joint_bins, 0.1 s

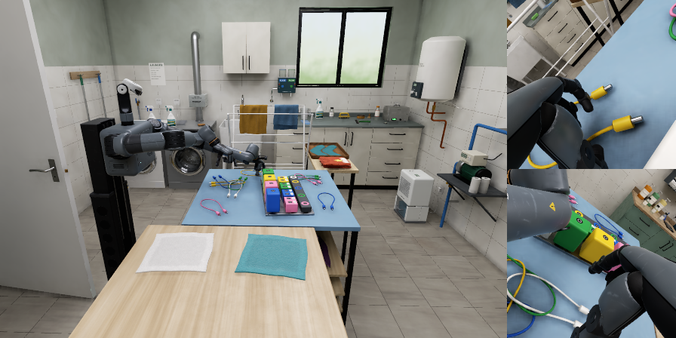R joints 96 29 -86 103 59 -83 105, 554 113 174, 0 1 -100, 99 -10 0, 67, tips 17 -10 123, 29 101 125, 6 44 75, -13 40 67. L joints 61 33 -58 43 35 -83 100, 736 370 21, 0 -1 -100, -26 -97 1, 30, tips 17 -15 109, 27 -78 110, 6 -44 75, -13 -41 66. Torso joints 705. Base. Camera 820 -1502 736, -6 94 -34, 100 7 0

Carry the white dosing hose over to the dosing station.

127 127 127 128 126 129 129 162 128 130 129 128 128 128 128 128 128 128 128 128 122 141 131 154 127 126 122 76 128 128 128 128 128 128 128 128 128 128 128 128 128 128 128 128
